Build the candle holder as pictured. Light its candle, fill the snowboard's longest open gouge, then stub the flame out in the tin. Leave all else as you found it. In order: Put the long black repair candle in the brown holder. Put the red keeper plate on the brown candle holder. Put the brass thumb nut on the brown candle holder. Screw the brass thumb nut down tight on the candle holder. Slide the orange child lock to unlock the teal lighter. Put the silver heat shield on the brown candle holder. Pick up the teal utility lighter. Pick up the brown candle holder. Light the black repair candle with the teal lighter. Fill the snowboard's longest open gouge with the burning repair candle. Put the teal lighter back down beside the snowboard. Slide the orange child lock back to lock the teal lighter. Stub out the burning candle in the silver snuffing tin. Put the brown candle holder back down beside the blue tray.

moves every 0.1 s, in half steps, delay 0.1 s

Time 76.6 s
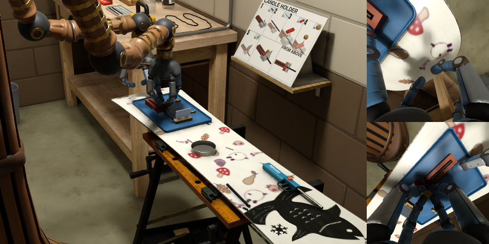C526 R488703705500600500591501542019t500481678i520498679m502520678r482502678e450625608 L459709759493599512413500450026t500523663i646500658m500477663r358500661e372628700

R498496496501596498500
R500498497500574500500
R500498497500550500500i488506493m496490495r511494494
R500498497500526500500
Ri488507494m495491496
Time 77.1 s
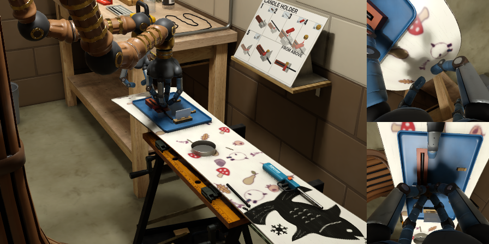C526 R488703705500600500597500475019t500481678i520498678m502519678r482502678e447625609 L459709759493599512414500450026t500523663i646499658m500477663r358500661e372628700

hold
hold
Rt500505497i492504496m496493497r508496496
Rt500502499i498501499m499498499r502499499
Rt500499500i501500500m500501500r499500500
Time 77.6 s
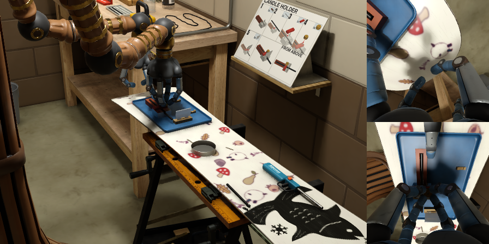C526 R488703705500600500597500474019t500481678i520499678m502519678r481501678e447625609 L459709759493599512414500450026t500523663i646499658m500477663r358500661e373628700

Rt500498500i502500500m500502500r499500500 Li501502499
Rt500498500i502500500m500502500r498500500
Rt500498500i502501500m500503500r498500500 L500498497
Rt500497500i503501500r497500500 Li500501500
hold
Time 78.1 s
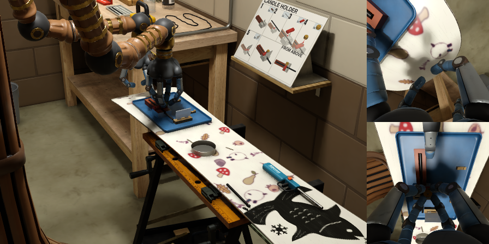C526 R488703705500600500596500474025t500477679i523499678m502522678r479502679e447625609 L459709759493599512413500450026t500523663i647501657m500477663r358500661e372628700

Ri501500500m499501500r497499500
Ri501500500m499501500 Li500499500
R500494497i501501500m498502500r498499500 L500494497
R500482497r499499500 L503484500
R500472497500494500500 L504472501
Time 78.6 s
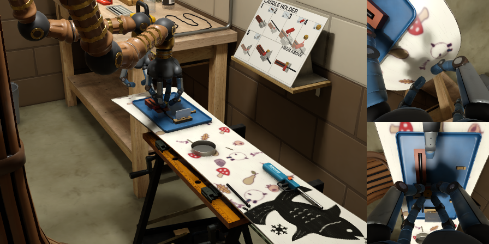C526 R488702705500600500596500474029t500475679i525499678m501524678r475501679e447625609 L459709759493599512413500450026t500523663i646500657m500477663r358500661e372628700

R500474497500478500500 L502456501495500497500
R500476497500460500500 L498444499491500496500
R500476497500442500500 L495432497487500493500e492492521
R500474497500432500500 L494428498486500492500e491490523
R500472497500430500500 L496442499489500495500e496490519
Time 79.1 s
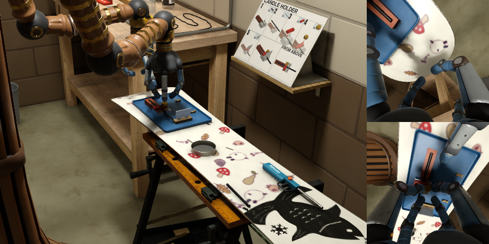C526 R488696705500600500600500509030t500475679i525500678m500525679r475500679e448625608 L459695759498600505413501450026t500523663i646500657m500477663r358500661e371627702

R500472497500430500500 L497462498492500497500
R501474498500434500500 L500482497
R501478498500442500500
R500482497500458500500 L500498497
R500488497500474500500
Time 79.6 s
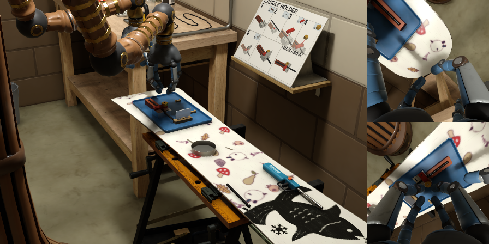C526 R488689705500600500577500564030t500475679i525500678m500525679r475500679e450625607 L459688759500600500413500450026t500523663i646500657m500477663r358500661e370626704

R500494497500488500500
hold
hold
Lt500501501i499500501m500499501
Lt500512509i494500505m500487509r501500501
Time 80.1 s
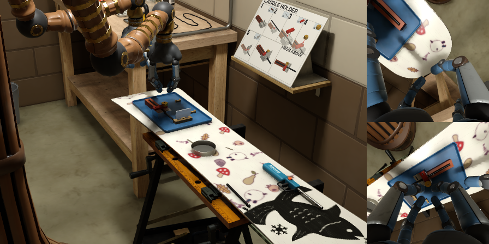C526 R488688705500600500571500570030t500475679i525500678m500525679r475500679e451625607 L459688759500600500413500450026t500523663i646500657m500477663r358500661e370626704

Lt500537519i482500513m500460519r513500509
Lt500569517i471500518m500438517r525500515
Lt500567507i470500516m500428506r529500515
Lt500547497m500448497
Lt500522495
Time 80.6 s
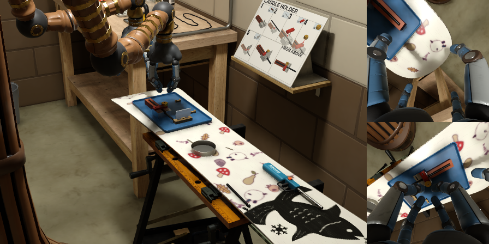C526 R488688705500600500571500570030t500475679i525500678m500525679r475500679e451625607 L459688759500600500413500450169t500595682i616500676m500407683r384500677e370626704

Lt500509498m500491497
hold
hold
R512498479500496500500t500496500i504500500m500504500r496500500 L506498485500504500500t500494500i495500500m500504500r504500500
R528498458500490500500t500490500i509500500m500509500r490500500 L514498470500508500500t500488500i490500500m500509500r509500500
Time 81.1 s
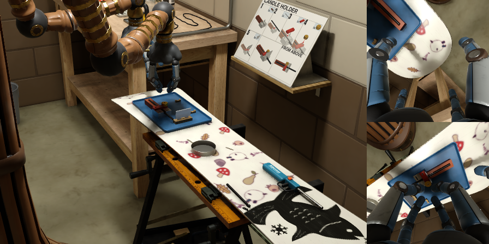C526 R489688704500600500571500570030t500475679i525500678m500525679r475500679e451625607 L459688759500600500413500450196t500610679i610500678m500391679r390500679e370626704

R545498437502484501500t500485500i514500500m500514500r485500500 L525498454500512500500t500489500i487500500m500512500r512500500
R557498420503480500500t500483500i517500500m500517500r482500500 L532496444500516500500t500491500i488500500m500512500r511500500
R564498411501480498500t500483500i519500500m500519500r482500500 L537496435500518500500t500495500i488500500m500512500r511500500
R565498409501478498500t500483500i519500500m500519500r481500500 L540498430500520500500t500495500i488500500m500512500r511500500
R564498411501478498500t500483500i519500500m500519500r481500500 L540498430500522500500t500495500i488500500m500512500r511500500e517498497
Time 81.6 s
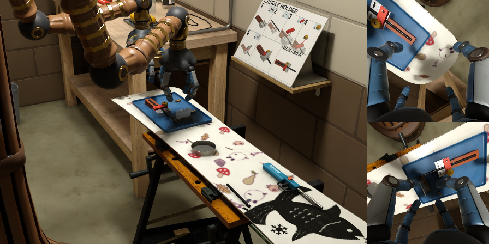C526 R503688685500600502558498581075t500452679i546500678m500546678r454500678e452630595 L467688745500600500407500463166t500594679i591500679m500409679r407500679e373627701

R564500411500478497500t500482500i519500500m500519500r481500500 L540498428500522500500t500494500i488500500m500512500r511500500e517498500
R565498409500478497500t500482500i519500500m500519500r482500500 L540498428500522500500t500493500i487500500m500512500r511500500e520498500
R565498409501478498500t500482500i519500500m500519500r482500500 L541498429500522500500t500492499i488500500m500512500r511500500e523496499
R565498409501480498500t500483500i519500500m500518500r481500500 L541496429498520499500t500491500i488500500m500512500r511500500e526494501
R567498410501480498500t500483500i518500500m500518500r481500500 L542498427498520499500t500490500i488500500m500512500r512500500e527492500
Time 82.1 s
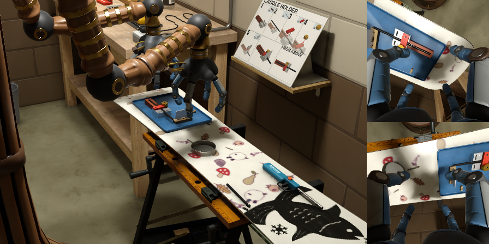C526 R521688661501600504539496592132t500424679i575500679m500575679r426500679e451634582 L478688726499600501401500483137t500583679i572500679m500427679r424500679e377627699

R565500409500478500500t500487500i514500500m500514500r485500500 L541498429498522499500t500490500i488500500m500512500r512500500e530492502
R565498409498478499500t500492500m500509500 L541498429500522500500t500490500i488500500m500512500r512500500e532490503
R564498411500478497500 L540498430500522500500t500490500i488500500m500512500r512500500e535490503
R566498412501480498500 L538498429498522499500t500488500i488500500m500512500r512500500e536488501
R564498411501480498500 L538498429498520499500t500488500i488500500m500512500r513500500e538488502
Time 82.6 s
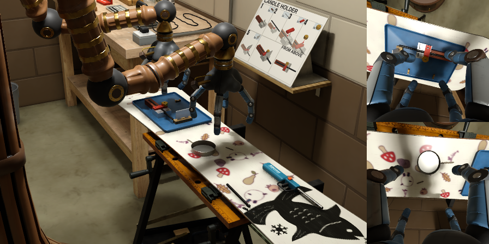C526 R539688636501600505519495598164t500408679i591500679m500592679r408500679e453635575 L490688707499600501400499504104t500568679i555500679m500445679r442500679e386625699

R564496411501478498500 L540496430500520497500t500488500i488500500m500512500r513500500e540486502
R564498411501478498500 L539496432500522497500t500488500i488500500m500512500r513500500
R566498412501480498500 L537498435500520500500t500487500i488500500m500513500r513500500
R564498411500480500500 L531500443500516500500t500487500i488500500m500513500r513500500
R564496411500480500500 L523502457498514499500t500487500i488500500m500513500r513500500
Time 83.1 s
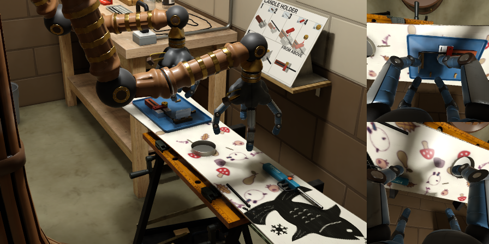C526 R557688612499600508498492600164t500408679i592500679m500592679r408500679e459634572 L501687688499600501403499523065t500548679i537500679m500463679r461500679e396622698

R563496412501478498500 L512508477t500487500i488500500m500513500r513500500
R563496412500478497500 L503514492t500487500i494500500m500506500r512500500
R562496409500480497500 L496522499t500487499i494500499m500506499r507500499
R564494411501480498500 L494528501t500495500i497500499
R565496413501478498500 L497528500t500497498i490500497m500510496r509500496
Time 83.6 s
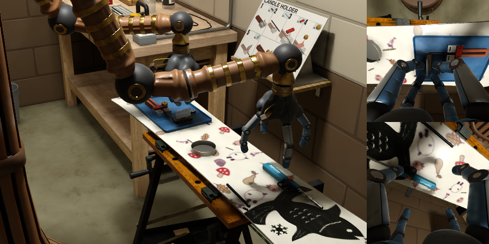C526 R575687587497600509478491597164t500408679i592500679m500592679r408500679e472630569 L504692683500600500404500527032t500527679i525500679m500476679r477500679e400621697

R565496413501478498500 L497524500t500498500i498500500m500502500r501500500
R563496412500480500500e570464484 L497514500t500496501
R558498419498480499500e567462482 Lt500497501
R543510440500484497500e550468482 Lt500499499i498500499m500501499r502500499
R526526460500492497500 Lt500498499i501500500m500499500r499500500
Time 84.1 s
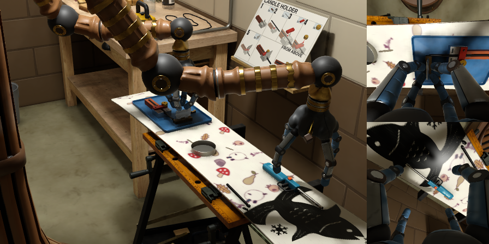C526 R593688564495599510458489590164t500408679i592500679m500592679r408500679e490621564 L504696683500600500404500527025t500523679i521500678m500479679r479500679e400622696

R511542481498496499500
R503550495 Lt500499501
R497548500
R496538502
R497520500
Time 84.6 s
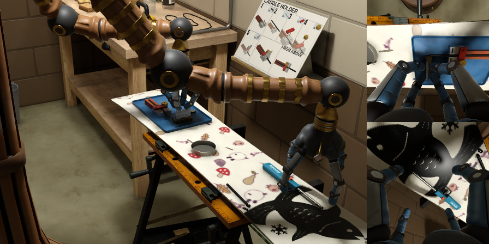C526 R596700560494599510456489589164t500408679i592500679m500592679r408500679e496617561 L504696683500600500404500527024t500522679i522500678m500479678r478500679e399622696

hold
hold
hold
R496498502
hold
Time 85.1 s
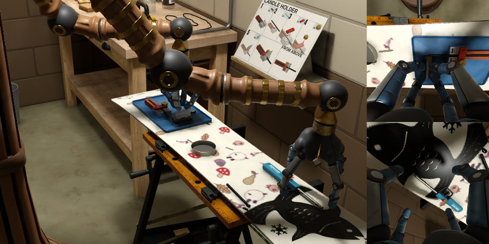C526 R596702560495599510456489589164t500408679i592500679m500592679r408500679e496617561 L504696683500600500404500527024t500522679i522500678m500479679r478500679e400622696

R495496504 L496500502
R494496505 L495500504
hold
hold
hold
